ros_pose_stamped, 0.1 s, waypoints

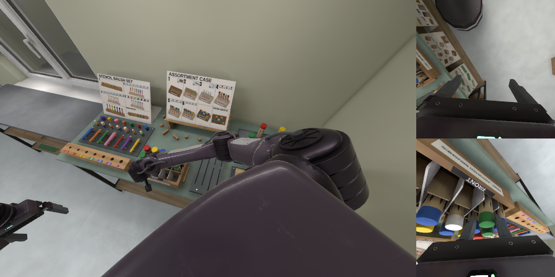R 569 -9 928, 56 -11 -82, 19 98 0, 42. L 510 344 1067, 0 0 -100, 0 100 0, 110. Base. Head -41 54. Camera 112 -45 1633, 44 -38 -81, -65 -76 0
right_pose: {position: {x: 0.5691, y: -0.0086, z: 0.9276}, orientation: {x: 0.093, y: 0.950, z: -0.027, w: 0.297}}
right_gripper: {position: 0.0425}
left_pose: {position: {x: 0.5100, y: 0.3437, z: 1.0671}, orientation: {x: 0.000, y: -1.000, z: 0.001, w: 0.001}}
left_gripper: {position: 0.1100}
base: {forward: 0.0000, left: 0.0000, turn_left: 0.000}
head: {pan: -0.711, tilt: 0.948}

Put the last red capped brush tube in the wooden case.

right_pose: {position: {x: 0.5694, y: -0.0100, z: 0.9634}, orientation: {x: 0.092, y: 0.951, z: -0.030, w: 0.293}}
left_pose: {position: {x: 0.5100, y: 0.3435, z: 1.0671}, orientation: {x: 0.000, y: -1.000, z: 0.001, w: 0.001}}
base: {forward: 0.0001, left: -0.0001, turn_left: 0.000}
head: {pan: -0.699, tilt: 0.948}
